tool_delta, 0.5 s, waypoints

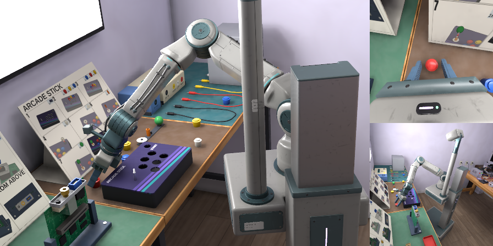R -360 835 1408, -53 84 9, 16 -1 99, 51. Base. Camera 867, -4 43 90, 100 9 0

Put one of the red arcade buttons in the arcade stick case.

R502500497500500500471 B500500500
